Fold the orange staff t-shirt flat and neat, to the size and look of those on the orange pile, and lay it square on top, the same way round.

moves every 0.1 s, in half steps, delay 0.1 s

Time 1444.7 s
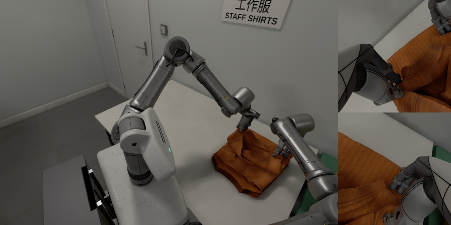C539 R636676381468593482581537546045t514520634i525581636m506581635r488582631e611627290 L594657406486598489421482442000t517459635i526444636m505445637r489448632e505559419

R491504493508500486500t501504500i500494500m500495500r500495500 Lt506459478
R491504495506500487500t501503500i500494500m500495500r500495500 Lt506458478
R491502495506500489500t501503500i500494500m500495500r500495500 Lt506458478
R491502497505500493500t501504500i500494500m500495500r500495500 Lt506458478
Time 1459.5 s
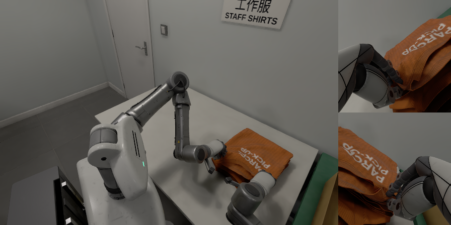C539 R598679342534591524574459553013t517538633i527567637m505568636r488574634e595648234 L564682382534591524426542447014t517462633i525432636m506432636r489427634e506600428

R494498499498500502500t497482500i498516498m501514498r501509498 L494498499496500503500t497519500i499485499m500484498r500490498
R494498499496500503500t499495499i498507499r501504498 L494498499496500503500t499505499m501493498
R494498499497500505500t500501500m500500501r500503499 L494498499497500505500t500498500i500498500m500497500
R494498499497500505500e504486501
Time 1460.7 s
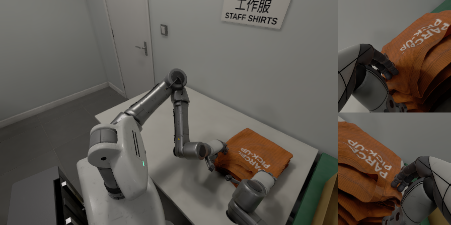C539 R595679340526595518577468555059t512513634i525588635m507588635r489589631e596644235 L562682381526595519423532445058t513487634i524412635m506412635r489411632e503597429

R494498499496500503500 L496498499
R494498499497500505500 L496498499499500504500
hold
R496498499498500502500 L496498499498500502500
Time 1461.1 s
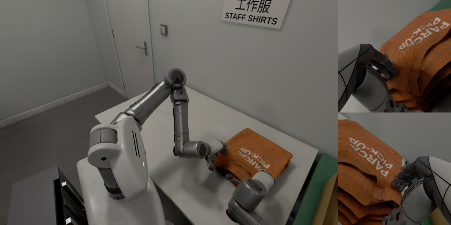C539 R594679340524596516578471556059t512513634i525588635m507588635r489589631e596643235 L561682380524596517422529445058t513487634i524412635m506412635r489411632e503596429

R496498499 L496498499498500502500
hold
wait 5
L496498499
hold
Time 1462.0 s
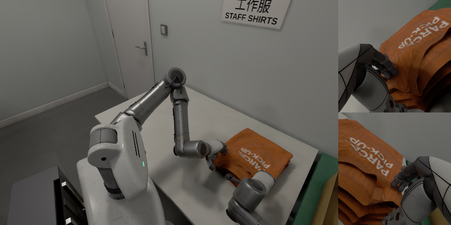C539 R594679340523596516578472556059t512513634i525588635m507588635r489589631e596643235 L561682380523596516422528444058t513487634i524412635m506412635r489411632e502596429

hold
L498498500
hold
R496494499498500502500 L498492500498500500500
R496488499 L498488500
R494484499498500502500 L498484500496500503500
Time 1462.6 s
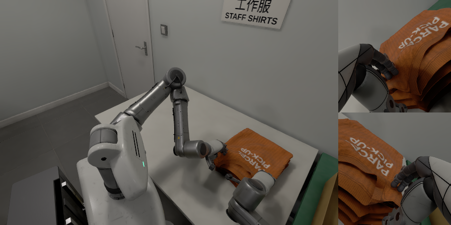C539 R594679340522596515578473556059t512513634i525588635m507588635r489589631e596643235 L561681380523596516422528444058t513487634i524412635m506412635r489411632e502596429

R496482499498500502500 L496482501497500505500
R496480499497500505500 L496480501
R496476499497500505500 L498478500499500504500
R498474500497500505500 L498474500497500505500e484472501
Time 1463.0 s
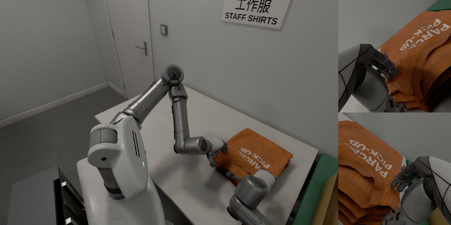C539 R593676339520597514579476556059t512513634i525588635m507588635r489589631e597640236 L561678380521597514421525444058t513487634i524412635m506412635r489411632e500592430

R498472500497500505500 L498470500497500505500e482470501
R500470500495502507500 L498468502495502507500e476470502
R502468502493502509500 L503466504493502509500e472468503
R507466507492502512500 L508462511490502514500e466464504
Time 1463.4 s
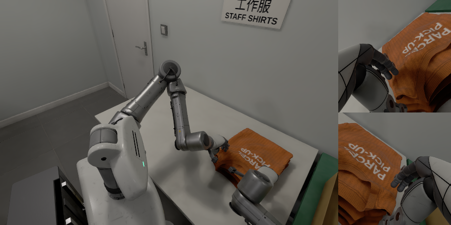C539 R593670339516598511580480557059t512513634i525588635m507588635r489589631e598634237 L561673380517598512420520444058t513487634i524412635m506412635r489411632e496587430

R510462510490502514500 L513458516489502516500e462464504
R515458514489502516500 L520454521489502516500e464464502
R519460515487502518500 L522456525489502516500e467468499
R523460516489502518500 L527456528489502516500
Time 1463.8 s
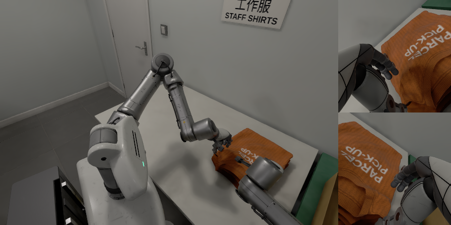C539 R595664341506600504582492556059t512513634i525588635m507588635r489589631e599626240 L563665383506600504418507444058t513487634i524412635m506412635r489411632e488579431

R523464516489502516500 L527460528489502516500
R523470516489504516500 L527466526489502516500
R521474517491504516500 L527470526491502516500
R521478519492502514500 L527476526492502514500
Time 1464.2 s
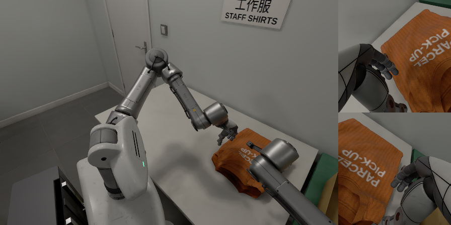C539 R600657344493600495583508555059t512513634i525588635m507588635r489589631e599619245 L569657388494600495417492445058t513486634i524412635m506412635r489411632e484574430

R523480516492500512500 L528478524492502514500
R523484516492502512500 L528480522492502512500
R523484516492502512500 L528482520492502512500
R523486516492502512500 L526486520492502512500e522504488
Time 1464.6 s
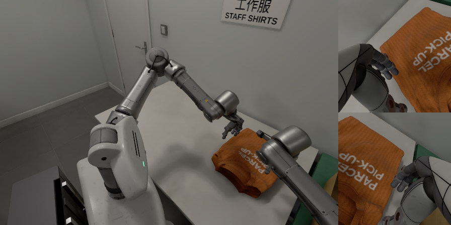C539 R604653347483598490583520553059t512513634i525588635m507588635r489589631e600616251 L574653393484598489417480447058t513486634i524412635m506412635r489411632e486573428

R523488516493502509500 L526488520494502511500
R521490515493502509500 L526490520495502509500
R518492513493502509500 L523492518495502509500
R516494513495502507500 L521494517495500509500
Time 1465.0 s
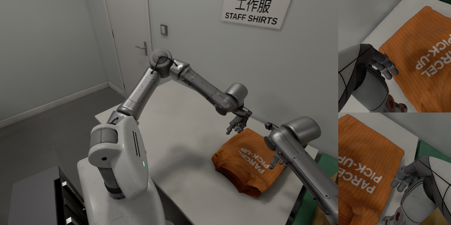C539 R609651350475596484581530550059t512513634i525588635m507588635r489589631e600614258 L580650397476596484419471450058t513486634i524412635m506412635r489411632e490574426

R512496512497500505500 L518496513497500507500
R505496505498500502500 L509496507498500502500
R500496500
R498498498500500500500
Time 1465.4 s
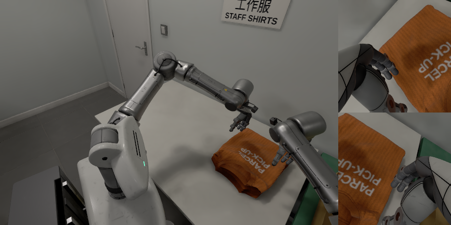C539 R612650353470594482580535549059t512513634i525588635m507588635r489589631e600614262 L584650400471594482420465451058t513486634i524412635m506412635r489411632e493576425

hold
hold
hold
L498498500
R494500499e500498500
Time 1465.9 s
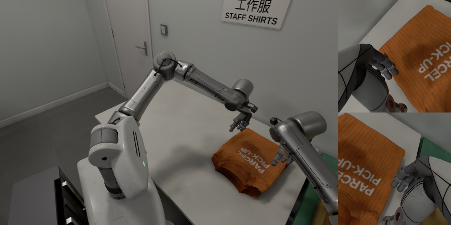C539 R612650353470594482580535549059t512513634i525588635m507588635r489589631e600614262 L584650400471594482420466451058t513486634i524412635m506412635r489411632e493576425

R489506498
R485512496500498500500
R483518497
R481518497500498502500
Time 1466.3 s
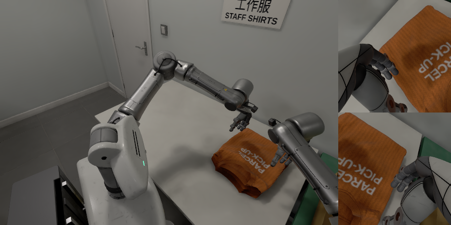C539 R610651352470594482580535549059t512513634i525588635m507588635r489589631e600614261 L583650400471594482420466451058t513486634i524412635m506412635r489411632e493576425

R479518495498498502500
R479518495498496500500
R479520495500496500500
R479522495500496502500
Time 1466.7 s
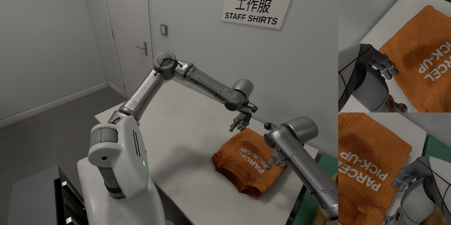C539 R607656352470593480579536550059t512513634i525588635m507588635r489589631e600616260 L584650400471594482420466451058t513486634i524412635m506412635r489411632e493576425

R481522495
R481522495498496500500
R483524495
R483526495500496502500
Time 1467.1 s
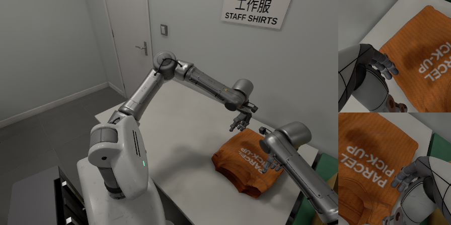C539 R603660351470593479577536552059t512513634i525588635m507588635r489589631e601619259 L584650400471594482420466451058t513486634i524412635m506412635r489411632e493576425

R485526494500498502500
R487526494
R489528496
R489528496
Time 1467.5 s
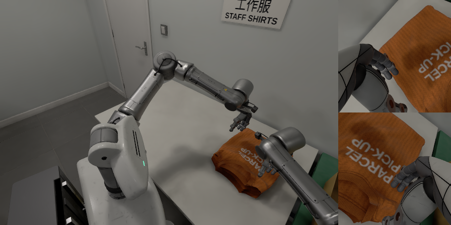C539 R600666350470593479576537554059t512513634i525588635m507588635r489589631e601622258 L584650400471594482420466451058t513486634i524412635m506412635r489411632e493576425

R489528496
R491526495
R491524495
R489520496
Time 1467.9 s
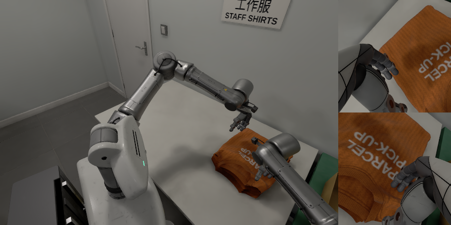C539 R599672349470593479576537553059t512513634i525588635m507588635r489589631e601626257 L584650400471594482420466451058t513486634i524412635m506412635r489411632e493576425

R487514494
R486510492
R486506492
R485504493
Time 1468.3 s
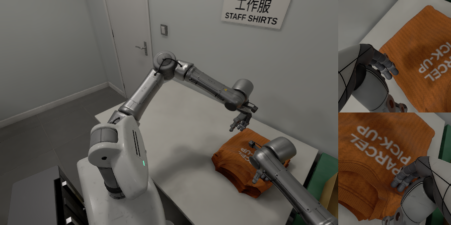C539 R597676348470593479576537553059t512513634i525588635m507588635r489589631e601628255 L584650400471594482420466451058t513486634i524412635m506412635r489411632e493576425

R484502491
R484502491e501496496
R484502491 Le506504497
R482500491
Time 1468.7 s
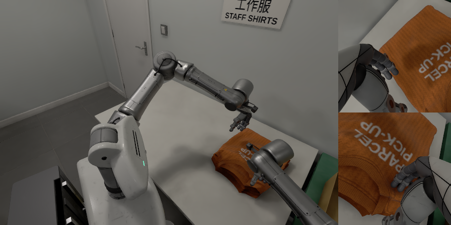C539 R594677346470593479576537554059t512513634i525588635m507588635r489589631e601628254 L584650400471594482420466451058t513487634i524412635m506412635r489411632e493576425

R482500489
R482504487
R484502489
R484502491
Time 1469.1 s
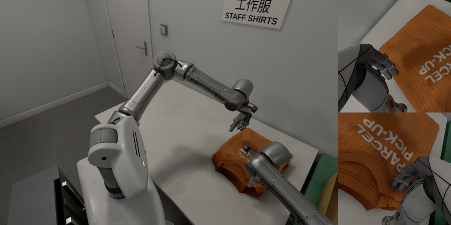C539 R591678344470593479576537553059t512513634i525588635m507589635r489589631e601627252 L584650400471594482420466451058t513486634i524412635m506412635r489411632e493576425

R484502491m500500501
R484502491
R484502491
R486502492
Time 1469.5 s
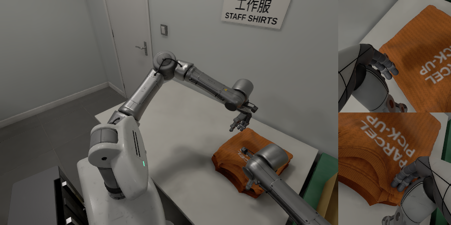C539 R588678342470593479576537554059t512513634i525588635m507589636r489589631e600627251 L584650400471594482420466451058t513486634i524412635m506412635r489411632e493576425

R486502492m500500499
R486502492
R486502492
R489502494i500499501
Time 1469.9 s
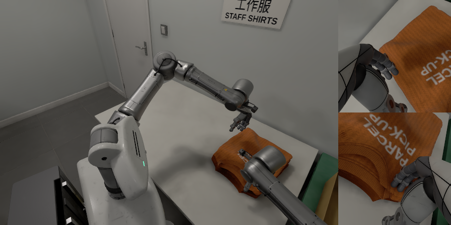C539 R586679340470593479576537553059t512513634i525589635m507589635r489589631e600628249 L584650400471594482420466451058t513486634i524412635m506412635r489411632e493576425

R489502494
R489502494
R489502496m500500501
R491502497
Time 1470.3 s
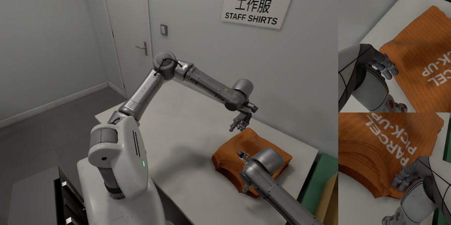C539 R584680339470593479576537554059t512513634i525589636m507589635r489589631e600628249 L584650400471594482420466451058t513486634i524412635m506412635r489411632e493576425

Rm500499501
Ri500499499m500499500
hold
hold
R496494499
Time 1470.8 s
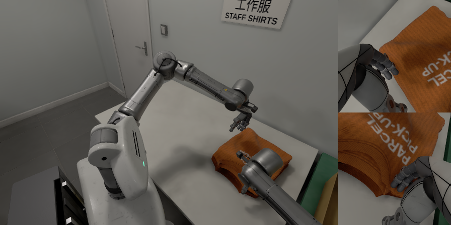C539 R583680339470593479576537553058t512513634i525588635m507588636r489589631e600629248 L584650400471594482420466451058t513486634i524412635m506412635r489411632e493576425

R495490497i500501500
R495488497
R495486497
R495482497
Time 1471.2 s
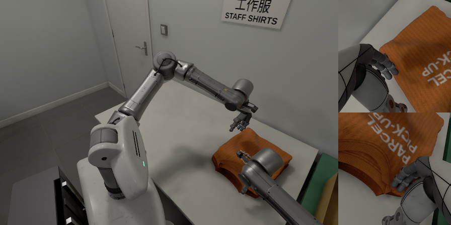C539 R583679338470593479576537553059t512513634i525588635m507588636r489589631e600628248 L584650400471594482420466451058t513486634i524412635m506412635r489411632e493576425

R496478499
R496474499
R498472500
R504468501
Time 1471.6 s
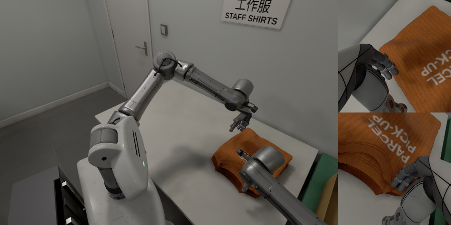C539 R582675338470593479576537554059t512513634i525588635m507588636r489589631e600625248 L584650400471594482420466451058t513486634i524412635m506412635r489411632e493576425

R513464504
R521458506500502500500
R530454509
R537452512500504498500
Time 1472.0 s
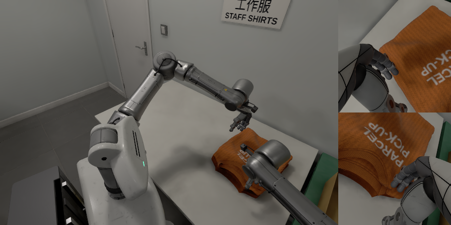C539 R585668339469593479576537553059t512513634i525588635m507588636r489589631e600621249 L584650400471594482420466451058t513486634i524412635m506412635r489411632e493576425

R541454513502504498500
R539460516
R535466514502502498500
R531468515500504498500
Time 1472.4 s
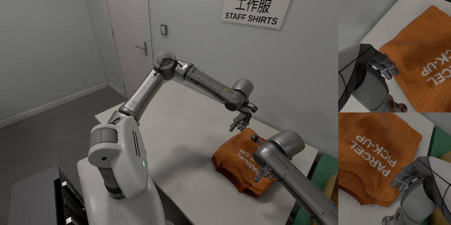C539 R593659342470593480577536552059t512513634i525588635m507588636r489589631e600617250 L584650400471594482420466451058t513486634i524412635m506412635r489411632e493576425

R529472515
R529476517502502498500
R527478518502502498500
R525482516
